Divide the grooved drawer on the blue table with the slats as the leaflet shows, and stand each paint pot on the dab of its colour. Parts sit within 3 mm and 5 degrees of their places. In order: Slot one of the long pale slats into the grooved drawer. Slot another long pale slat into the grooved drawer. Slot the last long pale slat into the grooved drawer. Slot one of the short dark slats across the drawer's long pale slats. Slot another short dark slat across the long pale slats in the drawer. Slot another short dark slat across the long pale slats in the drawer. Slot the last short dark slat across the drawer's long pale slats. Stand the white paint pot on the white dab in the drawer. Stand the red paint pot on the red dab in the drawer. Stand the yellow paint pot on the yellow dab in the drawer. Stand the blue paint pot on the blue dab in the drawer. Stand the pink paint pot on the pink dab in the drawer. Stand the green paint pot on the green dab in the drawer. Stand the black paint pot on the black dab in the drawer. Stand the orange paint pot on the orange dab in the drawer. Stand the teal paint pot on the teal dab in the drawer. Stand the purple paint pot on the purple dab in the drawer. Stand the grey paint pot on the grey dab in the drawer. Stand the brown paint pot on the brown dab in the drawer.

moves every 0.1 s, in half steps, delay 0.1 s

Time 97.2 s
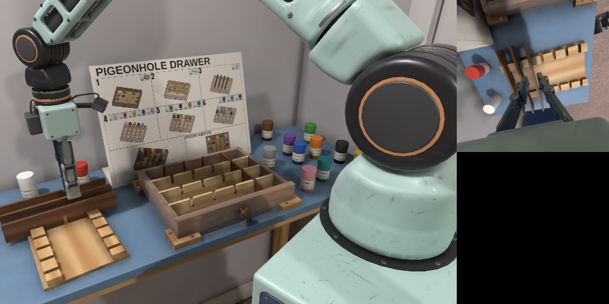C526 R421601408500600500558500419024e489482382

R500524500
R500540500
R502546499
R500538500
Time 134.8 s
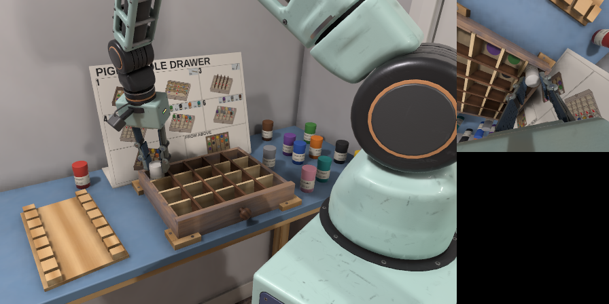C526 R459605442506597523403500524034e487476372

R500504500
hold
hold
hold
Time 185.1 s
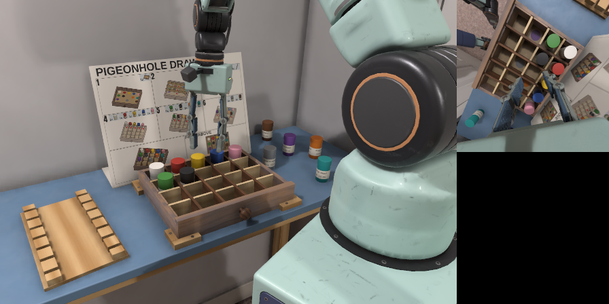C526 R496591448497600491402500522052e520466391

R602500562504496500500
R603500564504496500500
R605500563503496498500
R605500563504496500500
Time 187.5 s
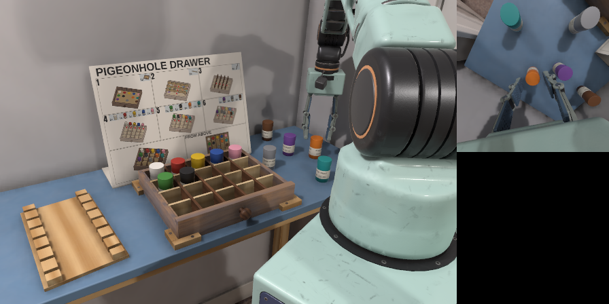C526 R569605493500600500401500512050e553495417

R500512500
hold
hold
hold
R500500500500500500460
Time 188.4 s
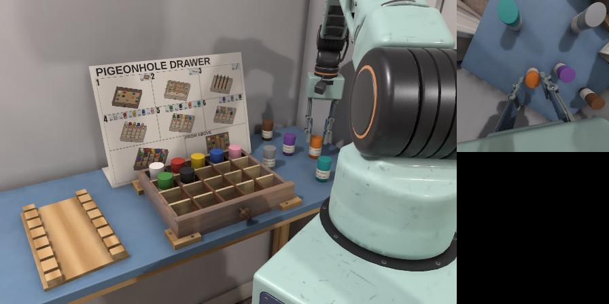C526 R569607493500600500401500512034e553496417

hold
hold
hold
R500488500
R500472500
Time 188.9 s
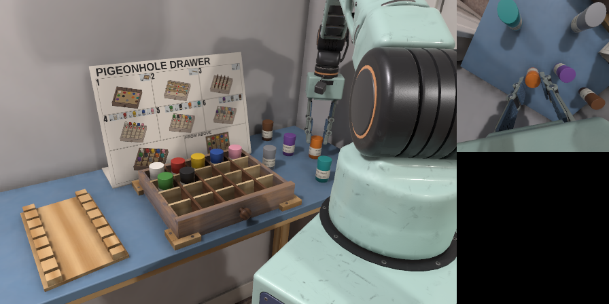C526 R569606493500600500401500512034e553495417

R500446500
R497426499
R486416492
R467422480
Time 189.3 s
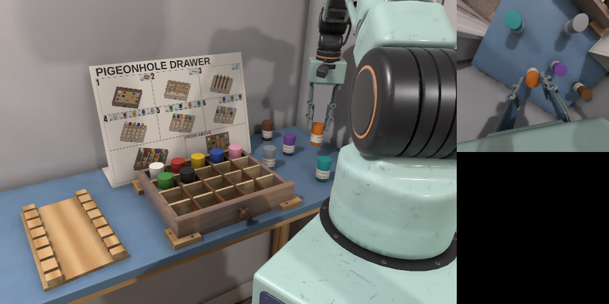C526 R568592492500600500401500512034e552487413

R440446461
R414470446
R400488438
R399496437
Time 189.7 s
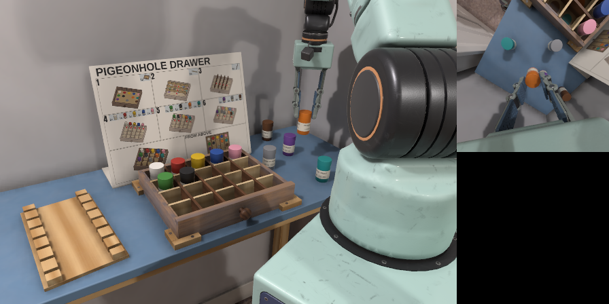C526 R551584482500600501401500512034e543473404

R399500437
R398500438
R398498438
R399498437
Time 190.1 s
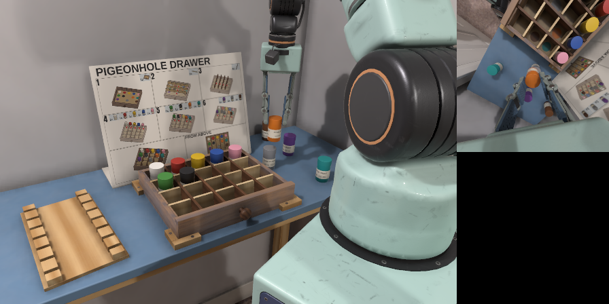C526 R529584468500600500401500512034e532465394

R399500437
R403504439
R415514448
R434524460
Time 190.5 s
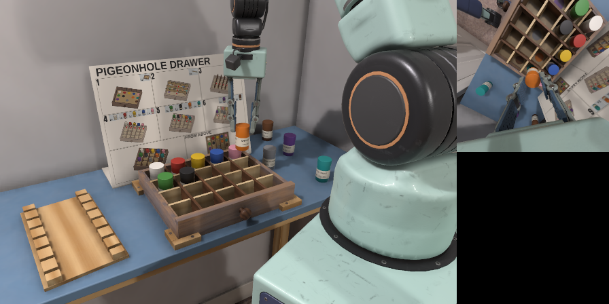C526 R508585455500600500401500512034e523461387

R463534478
R488536491
R499526498
R501516502
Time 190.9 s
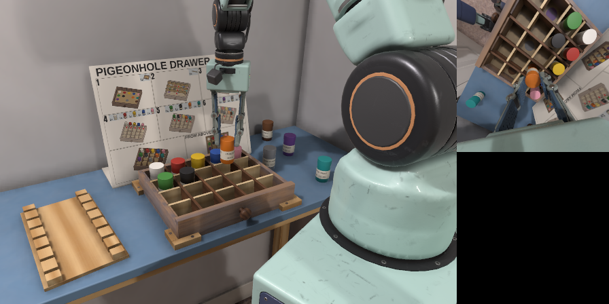C526 R503592452500600500401500512034e520464388

hold
R500500500
hold
hold
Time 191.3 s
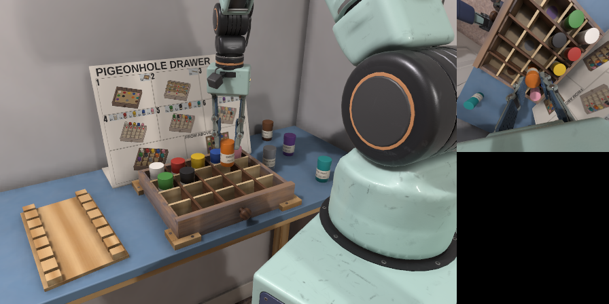C526 R503593452500600500401500512034e520464389

R500510500
R500522500
R500536500
R502546499
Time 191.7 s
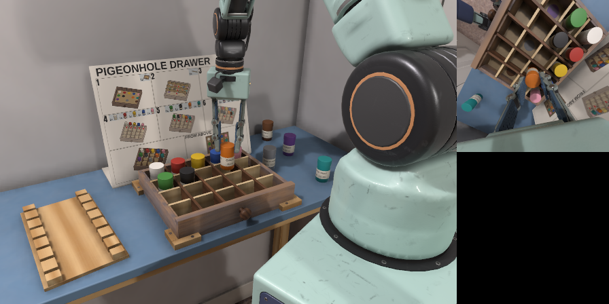C526 R503597452500600500401500512034e519467391

R502544499
R499534498
R499520498
R500510500500500500512
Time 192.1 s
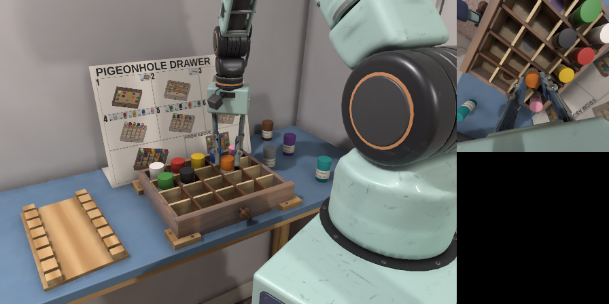C526 R503605452500600500401500512034e518470394

hold
hold
hold
hold
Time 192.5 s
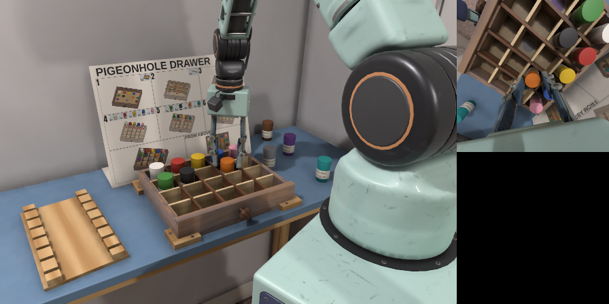C526 R503606452500600500401500512046e518471395

hold
R502488499
R502472499
R507452500
R518442503500500500506
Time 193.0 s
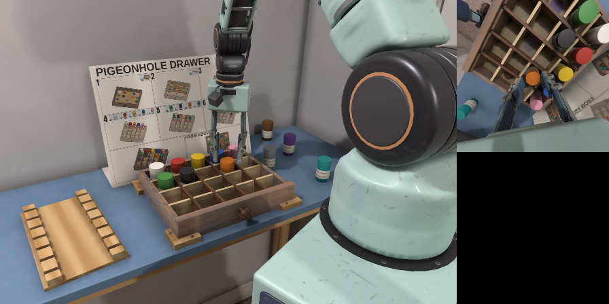C526 R503600452500600500401500512046e519467392

R552448506
R587462509
R608478513
R615492513
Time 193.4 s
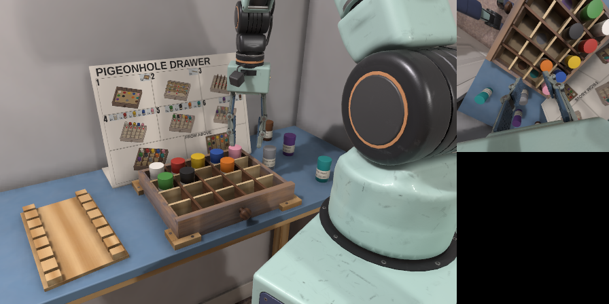C526 R520591453500600500401500512052e529462389

R620500514
R623500515
R622502513
R618504514
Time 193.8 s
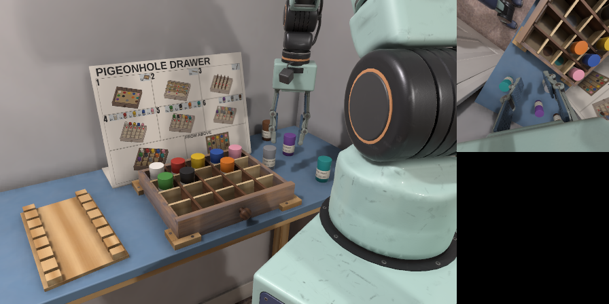C526 R547591456500600500401500512052e541462392

R606512514
R588522511
R557530506
R528532504
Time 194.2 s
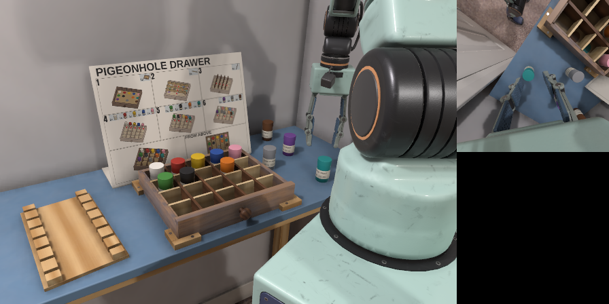C526 R566595458499600499401499512052e550465397

R510526501
R503514501502500499500
R500506500
hold
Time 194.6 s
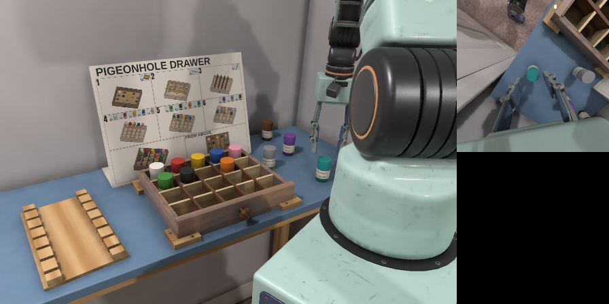C526 R567599459500600500401500512052e551467398

hold
hold
R499514498
R499528498e510514513
R499536498
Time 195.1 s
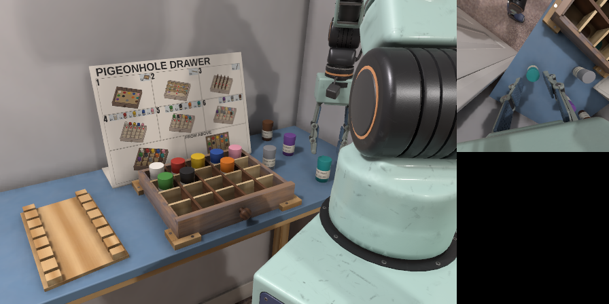C526 R567601458500600500401500512052e552469400

R500532500500500500489
R497522499
R498510501
hold
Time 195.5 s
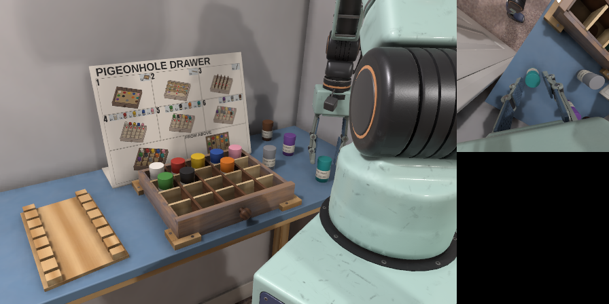C526 R567607458500600500401500511041e552471402

hold
R500500500500500500460
hold
hold
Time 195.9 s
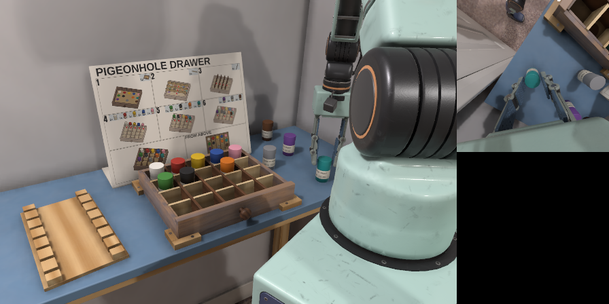C526 R567607459500600500401500511035e552471402

hold
hold
hold
hold
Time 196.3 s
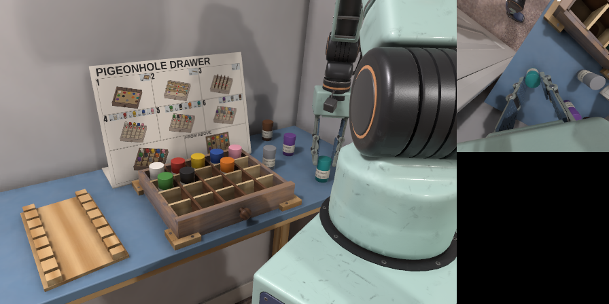C526 R567607459500600500401500512034e552471402

hold
R500488500
R500472500
R500446500
R497424499
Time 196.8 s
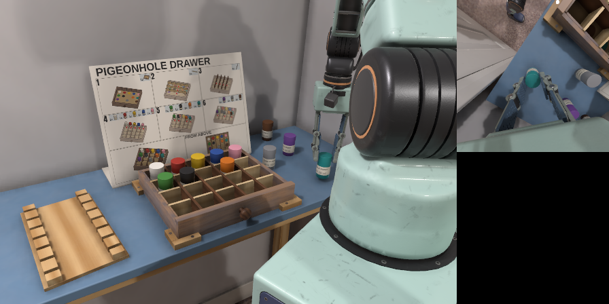C526 R567601459500600500401500512034e552468399

R481416500
R461424500500502500500
R428448501499506498500
R401472501499508498500
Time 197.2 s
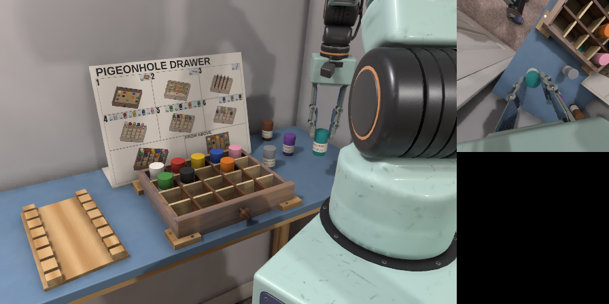C526 R558585458500600500401500514034e546460391

R384490501500508500500
R379496500498508501500
R379500500498508501500
R383504500500508500500
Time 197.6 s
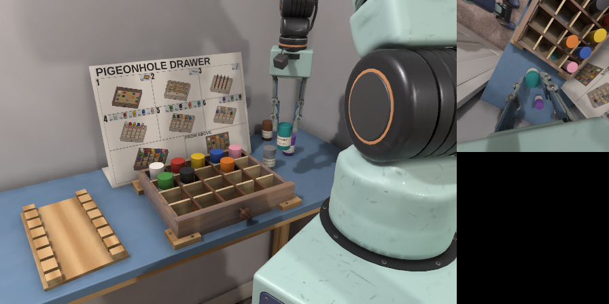C526 R532584459501600499402501520034e534460389

R402514500501508502500
R423526499501506502500
R456534501
R484536500
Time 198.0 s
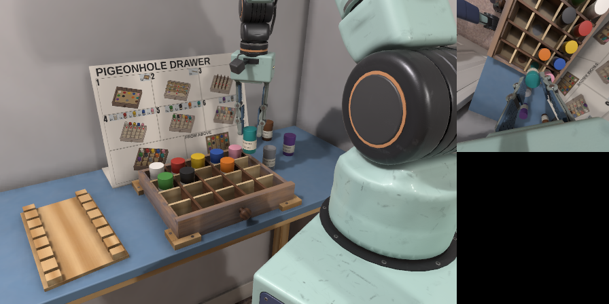C526 R515589459501600500403501524034e526464391

R498526501
R502514499
R502506499
R500502500
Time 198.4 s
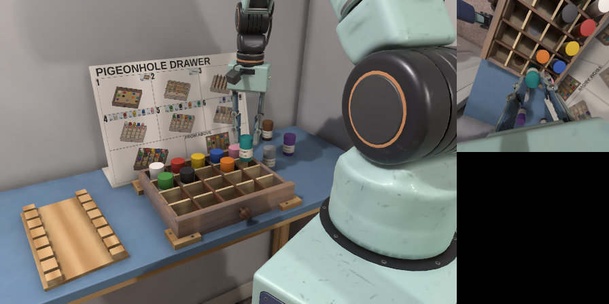C526 R515593459500600500403500524034e525466393

hold
hold
R500508500
R500520500
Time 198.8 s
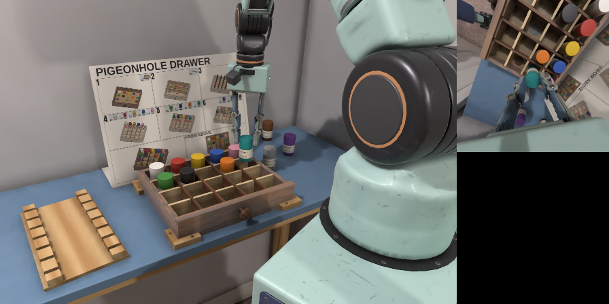C526 R515594459500600500403500524034e525466393

R500536500
R502546499
R502542499
R502534499
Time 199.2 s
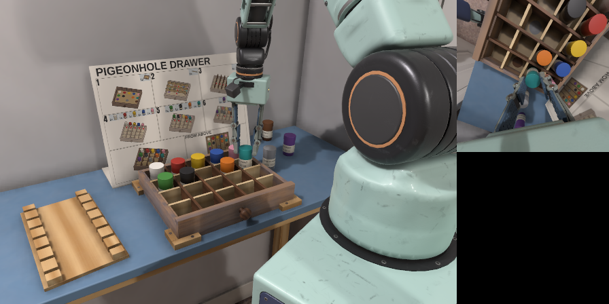C526 R515602459500600500403500524034e524471397

R500520500
R500510500500500500512
hold
hold
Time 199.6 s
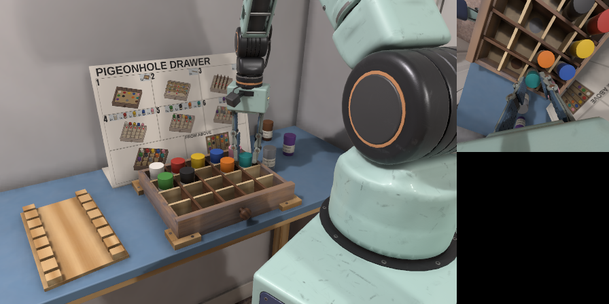C526 R515605459500600500403500524042e524472399

R500500500
hold
hold
R500488500
R501472502
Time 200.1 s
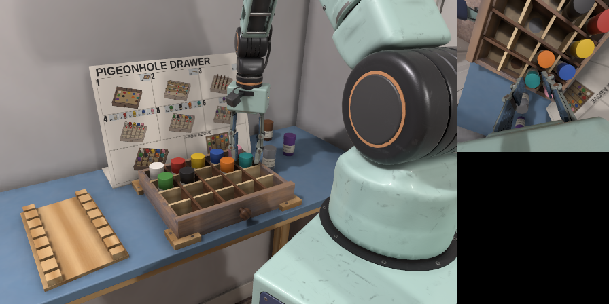C526 R515605459500600500403500524046e524472398

R506454506
R514444515500500500506
R535448540500496500500
R559462565500494500500
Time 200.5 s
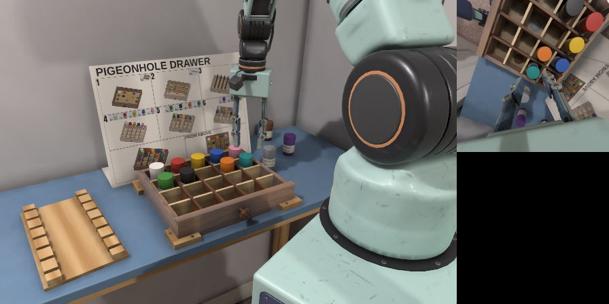C526 R519593463500600501403500523052e527468396

R574482582498492501500
R580494587500490500500
R583502588500490500500
R582504586500492500500
